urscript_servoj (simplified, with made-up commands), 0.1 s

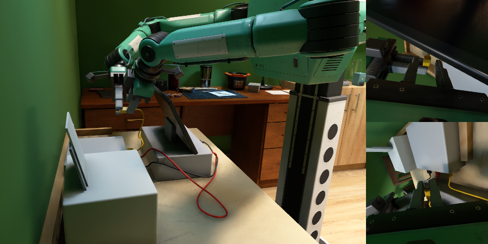R joints 79 49 -97 96 -62 27 -135, 665 -126 152, 31 76 -57, -22 -53 -82, 12. L joints 85 19 -97 84 -79 45 -138, 642 -95 168, 8 -62 -78, 31 76 -57, 32. Torso joints 685. Camera 988 694 372, -53 -80 -28, -84 55 4
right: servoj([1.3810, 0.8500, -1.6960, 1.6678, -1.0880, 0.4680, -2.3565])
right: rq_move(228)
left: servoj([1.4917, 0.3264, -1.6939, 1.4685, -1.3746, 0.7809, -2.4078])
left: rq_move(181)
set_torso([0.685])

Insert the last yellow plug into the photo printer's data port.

right: rq_move(255)
left: servoj([1.4743, 0.3001, -1.7002, 1.4418, -1.3869, 0.7678, -2.4076])
